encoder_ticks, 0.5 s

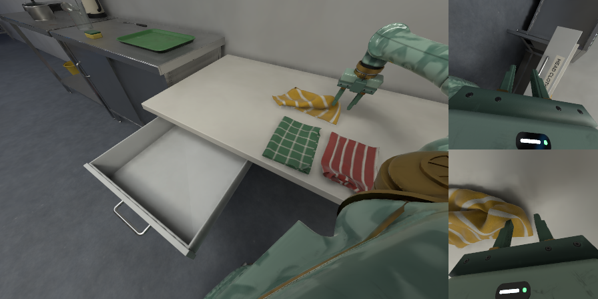R joints 85 97 -69 70 123 -105 -106, 370 -726 853, 4 -7 -100, -92 -38 -1, 44. L joints 34 98 -79 124 -113 -25 89, 379 338 703, 62 -57 -54, 40 -37 84, 32. Torso joints 166. Base. Head -35 50. Camera 212 -44 1192, 53 -37 -77, -57 -82 0
3020,3157,1266,2843,3451,855,837,44,2432,3165,1149,3454,768,1768,3057,32,166,0,0,2048,1651,2617

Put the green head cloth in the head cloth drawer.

3118,3171,1313,2936,3548,622,1036,44,2431,3161,1149,3451,766,1769,3058,32,168,0,0,2048,1653,2617
